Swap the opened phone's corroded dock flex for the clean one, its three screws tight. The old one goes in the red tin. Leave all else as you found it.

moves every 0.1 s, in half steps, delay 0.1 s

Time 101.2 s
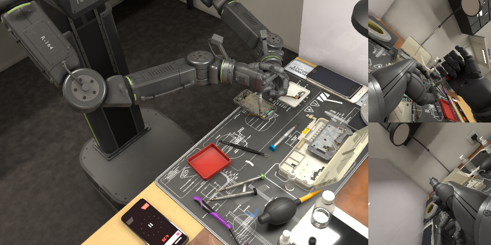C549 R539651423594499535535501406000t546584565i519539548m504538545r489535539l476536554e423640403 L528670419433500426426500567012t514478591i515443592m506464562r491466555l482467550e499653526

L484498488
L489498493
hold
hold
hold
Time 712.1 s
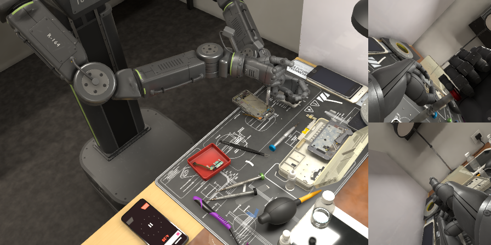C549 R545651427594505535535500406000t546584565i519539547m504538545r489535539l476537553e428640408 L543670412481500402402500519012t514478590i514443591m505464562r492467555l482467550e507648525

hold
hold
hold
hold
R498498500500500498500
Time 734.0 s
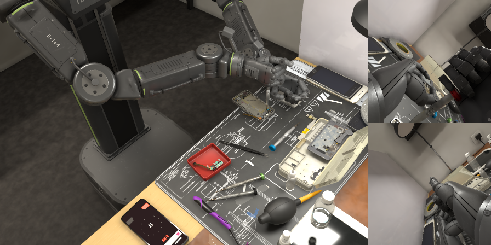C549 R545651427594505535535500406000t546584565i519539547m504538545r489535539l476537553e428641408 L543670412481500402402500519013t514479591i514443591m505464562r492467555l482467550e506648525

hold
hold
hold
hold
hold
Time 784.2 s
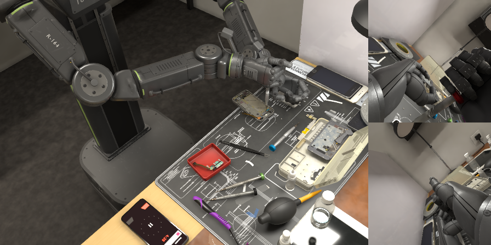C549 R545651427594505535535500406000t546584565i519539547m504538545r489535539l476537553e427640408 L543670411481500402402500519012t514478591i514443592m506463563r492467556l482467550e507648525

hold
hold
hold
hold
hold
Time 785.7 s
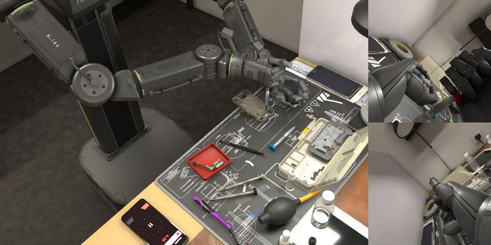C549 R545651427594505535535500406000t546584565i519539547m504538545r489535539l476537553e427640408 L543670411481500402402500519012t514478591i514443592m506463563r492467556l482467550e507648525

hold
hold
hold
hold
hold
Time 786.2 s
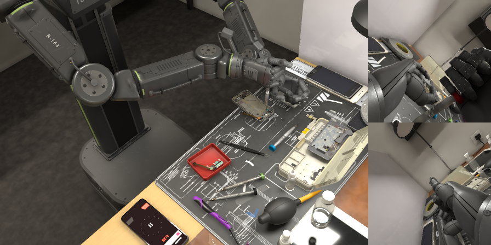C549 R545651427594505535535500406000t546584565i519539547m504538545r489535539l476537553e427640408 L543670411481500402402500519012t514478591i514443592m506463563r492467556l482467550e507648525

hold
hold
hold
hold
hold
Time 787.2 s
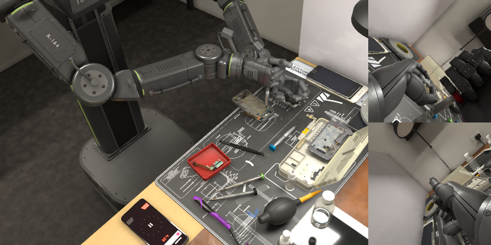C549 R545651427594505535535500406000t546584565i519539547m504538545r489535539l476537553e427640408 L543670411481500402402500519012t514478591i514443592m506463563r492467556l482467550e507648525

hold
hold
hold
hold
hold
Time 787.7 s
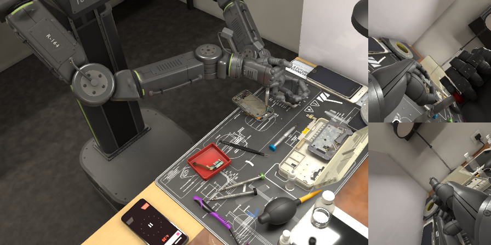C549 R545651427594505535535500406000t546584565i519539547m504538545r489535539l476537553e427640408 L543670411481500402402500519012t514478591i514443592m506463563r492467556l482467550e507648525

hold
hold
hold
L500496518
L504494538500498500500
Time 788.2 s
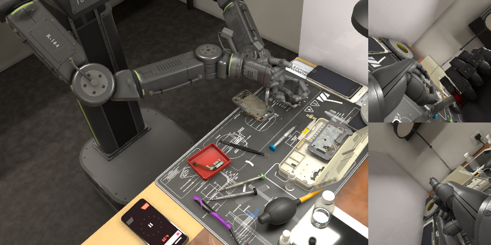C549 R545651427594505535535500406000t546584565i519539547m504538545r489535539l476537553e427640408 L543670411481500402402500519012t514478591i514443592m506463563r492467556l482467550e507648525

L503492558500492500500
R498498500 L495494565500486500500
L477496559500480500500
L457498545500478500500
L441498527500476500500e439534527
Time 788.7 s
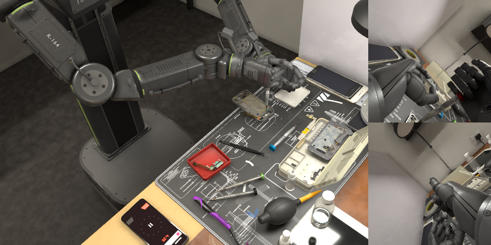C549 R545651427594505535535500406000t546584565i519539547m504538545r489535539l476537553e427640408 L542669423489500401401500511012t514478591i514443592m506463563r492467556l482467550e503649535

L435498511498476500500e441534511
L443498494500476500500
L456498483500478500500
L475498475500482500500
L487498471500488498500
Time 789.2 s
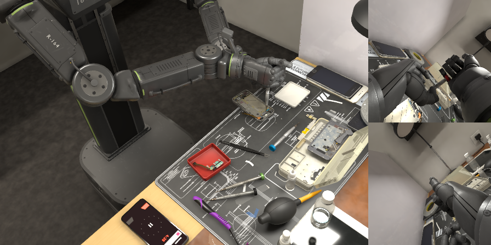C549 R545651427594505535535500406000t546584565i519539547m504538545r489535539l476537553e427641408 L532669424506500400400500494012t514478591i514443592m506463563r492467556l482467550e490656537

L497498476
L500498484
hold
hold
hold
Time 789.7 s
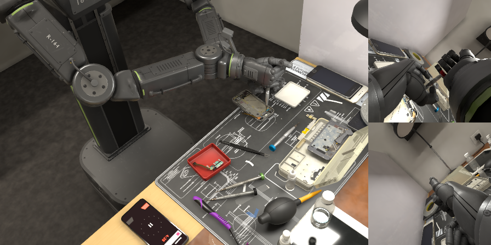C549 R545651427594505535535500406000t546584565i519539547m504538545r489535539l476537553e427641408 L532669420510500401401500490012t514478591i514443592m506463563r492467556l482467550e488658532

hold
hold
Lt500497500i500503500
Lt500495500i501505500
L498500500i501505500
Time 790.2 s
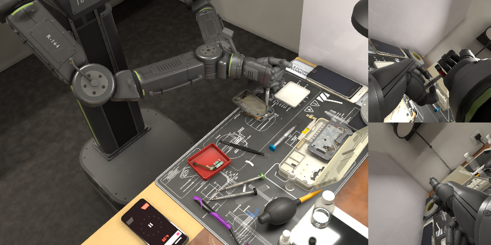C549 R545651427594505535535500406000t546584565i519539547m504538545r489535539l476537553e427641408 L532669420510500401401500490011t515477591i514444592m506463563r492467556l482467550e488658532

Li501505500
Lt500498500i500505500
Li500505500
Lt500498500i500505500
Lt500498500i501505500
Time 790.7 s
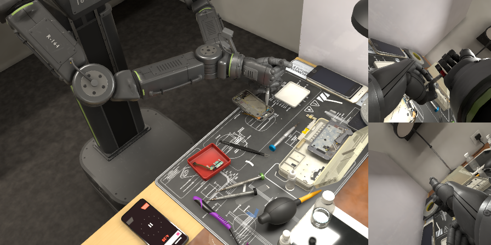C549 R545651427594505535535500406000t546584565i519539547m504538545r489535539l476537553e427641408 L532669420510500401401500490002t515473591i515452592m506463563r492467556l482467550e488658532

Lt500496500i501505500
Lt500499499i500501499
Lt500497497i500503497m500500498r500500498l500500499
Lt501494496i501506495m500500497l500500498
Lr500500497
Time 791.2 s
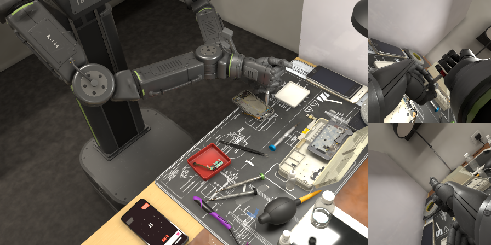C549 R545651427594505535535500406000t546584565i519539547m504538545r489535539l476537553e427641408 L532669420510500401401500490000t515471590i516455592m506463562r492467555l482467549e488658532

Lt501494498i502507497m500500497l501500498
Lm500500497r500500497l501499498
hold
Lt500494497m500500497r500500498l500500498
Li499507496r500500498l500500498
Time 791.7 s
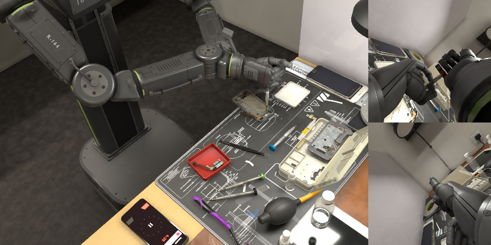C549 R545651427594505535535500406000t546584565i519539547m504538545r489535539l476537553e427641408 L532670420510500401401500490000t515471590i519456592m506463557r492467552l483466546e488658532

L498500498
Lt501493497m500500498r500500498l500500498
hold
hold
Li498507495m500499498r500499499l500499499
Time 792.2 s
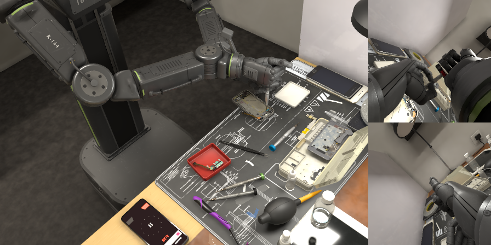C549 R545651427594505535535500406000t546584565i519539547m504538545r489535539l476537553e427641408 L532670420510500401401500490000t515471590i519456592m506463554r492467549l482467544e488658531

hold
hold
hold
Li501506496r499499499l500499500
L498502500
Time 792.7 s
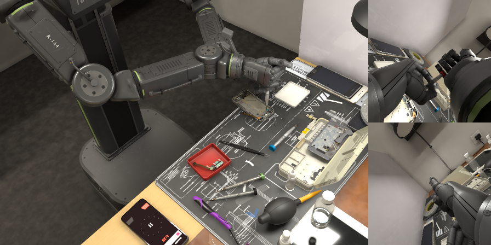C549 R545651427594505535535500406000t546584565i519539547m504538545r489535539l476537553e427641408 L532670420510500401401500490000t515471590i516455592m506462553r492466548l482466543e488658531

hold
hold
hold
Lt501494498r500499499
hold
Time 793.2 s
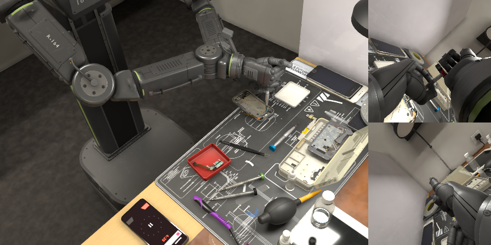C549 R545651427594505535535500406000t546584565i519539547m504538545r489535539l476537553e427641408 L532670420510500401401500490000t515471590i516455592m506462553r491465548l482465543e488658531

hold
hold
hold
L498500498500514500500
L498500498498528500500
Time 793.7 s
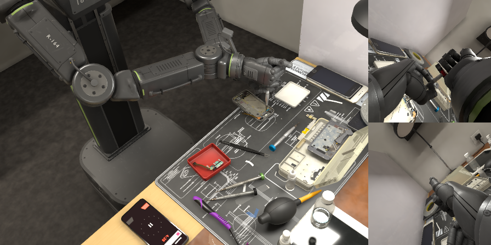C549 R545651427594505535535500406000t546584565i519539547m504538545r489535539l476537553e427641408 L532670420510500400400500490000t516471590i516455592m506462553r491464547l482465543e488658531

L500500498498540500500
L500500498500544500500
L500500498502544500500
L498500498502544500500
L498500498502544500500
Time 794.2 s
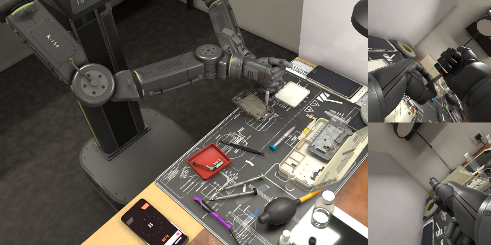C549 R545651427594505535535500406000t546584565i519539547m504538545r489535539l476537553e427641408 L531670419481499402402501519000t516470590i516455591m506462553r491464547l482465543e498652535

L500500498502544500500
L500500498500544500500
L500500498500544500500
L498500498500544500500
L498500498502544500500
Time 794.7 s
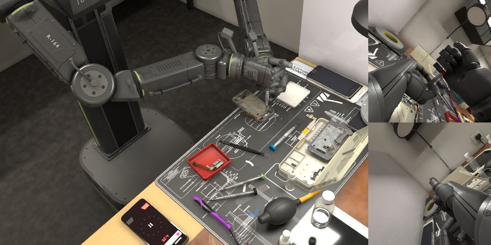C549 R544651427594505535535500406000t546584565i519539547m504538545r489535539l476537553e427641407 L531670419451499413413501549000t516470590i516455591m506462553r491464547l482465543e516638532

L498500498502544500500
L498498498502542500500
L496498498502532500500
L496498498
hold
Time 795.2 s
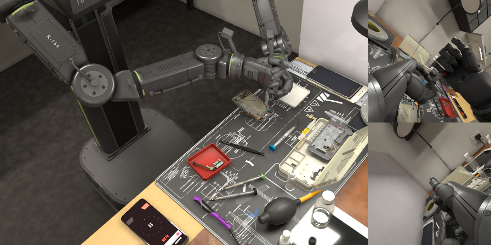C549 R545651427594505535535500406000t546584565i519539547m504538545r489535539l476537553e427641408 L530670420429500430430500571000t516470590i516455592m506462553r491464547l482465543e525628523

L496496498t499495498i502508495
hold
hold
hold
hold
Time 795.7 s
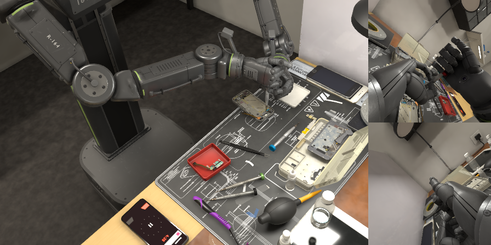C549 R545651427594505534535500406000t546584565i519539547m504538545r489535539l476537553e427641408 L530670420428500431431500572000t516470590i519455591m506462553r491464547l482465543e525627522

hold
hold
hold
hold
hold
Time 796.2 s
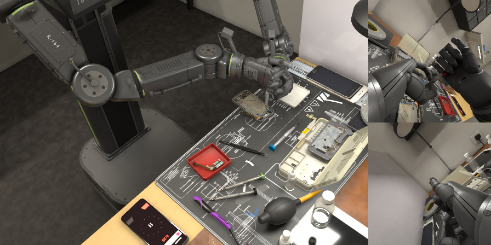C549 R545651427594505534534500406000t546584565i519539547m504538545r489535539l476537553e427641408 L530670420428500431431500572000t516470590i519455591m506462553r491464547l482465543e525627522

hold
hold
hold
L496498500
Lt500495498i498508495
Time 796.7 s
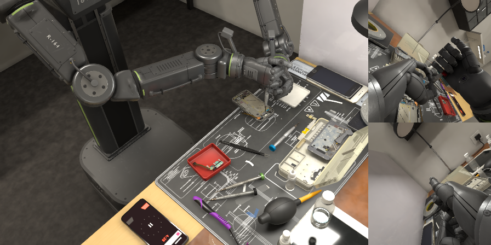C549 R545651427594505534534500406000t546584565i519539547m504538545r489535539l476537553e427641408 L530670420428500431431500572000t516470590i519455592m506462553r491464547l482465543e525627522

Lt500498499i498505497
Lt500500499i499500500
Lt500501500i500499500
Lt500501500i501498500
Lt500502500i501498500
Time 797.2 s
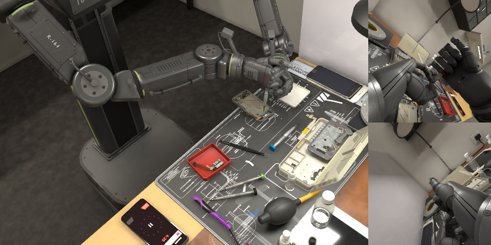C549 R545651427594505534534500406000t546584565i519539547m504538545r489535539l476537553e427641408 L530670420428500431431500572001t516472590i519454592m506462553r491464547l482465543e525627522

Lt500504501i500495500m500500501r500500501l500500501
Lt499509501i499488500m500501504r500500503l500501503
Lt499506500i498490500m500500505r500501503l501502504
Lt499502500i497494500m500500505r500502505l500501503
Li496499500m499500505r500501503
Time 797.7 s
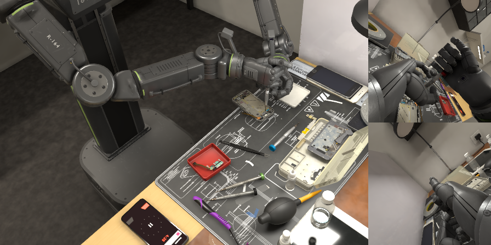C549 R545651427594505535535500406000t546584565i519539547m504538545r489535539l476537553e427641408 L530670420428500431431500572014t515479591i518443592m506463557r491465550l482466546e525627522

Lm499501504r500500503l500500501
Lm500501504r500500503l500500501
Lr500500502l500500501
Lm500500501r500500502l500500501
R496496500 L501496508500492500500r500500501
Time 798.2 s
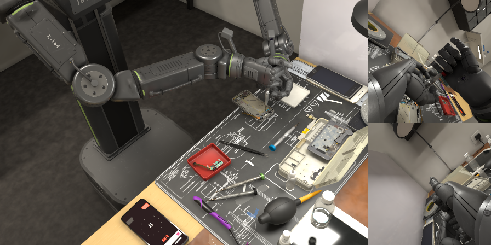C549 R545651427594505535535500406000t546584565i519539547m504538545r489535539l476537553e427641408 L530670420428500431431500572012t514478591i515443592m505464562r491466554l481466548e525627522

R496492500 L508492519500478500500l501500501
L517492524500466500500
L523494524500460500500
L532496512500460500500l500501501
R498498498 L540498499500460500500
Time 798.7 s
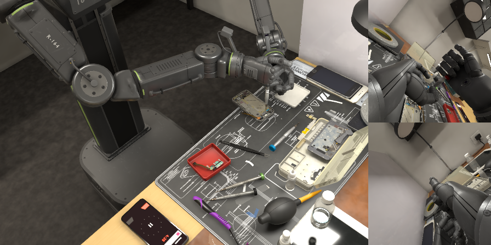C549 R544651427594505535535500406000t546584565i519539547m504538545r489535539l476537553e427641407 L534669423442500418418500558012t514478591i515443592m505464562r491466555l482466549e523629530

L545498489500460500500
L542500481498458500500
L529500475498458500500e450562490
L514500466500458500500
L499500458500466500500
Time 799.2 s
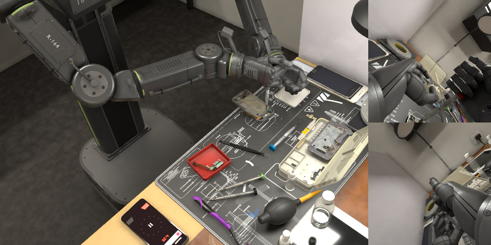C549 R545651427594505535535500406000t546584565i519539547m504538545r489535539l476537553e427641407 L544669418472500404404501528012t514478591i515443592m505464562r491466555l482467550e513641531

L490504451
L487504457500490500500
L491502473
hold
hold
